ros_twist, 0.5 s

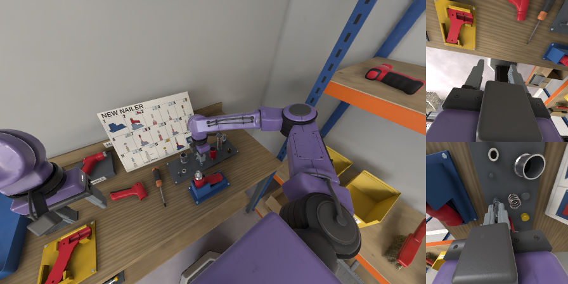R 501 -241 65, 0 0 -100, 100 -4 0, 10. L 399 142 252, 2 1 -100, -6 -100 -1, 56. Base. Head -34 46. Camera 117 -46 623, 57 -39 -72, -57 -82 0

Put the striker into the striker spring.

right_twist: {linear: {x: -0.021, y: 0.015, z: 0.136}, angular: {x: 0.00, y: 0.00, z: 0.00}}
right_gripper: {position: 0.000}
left_twist: {linear: {x: 0.000, y: 0.000, z: 0.000}, angular: {x: 0.00, y: 0.00, z: 0.00}}
left_gripper: {position: 0.056}
cmd_vel: {linear: {x: 0.000, y: 0.000}, angular: {z: 0.000}}
head: {pan: 0.00, tilt: 0.00}
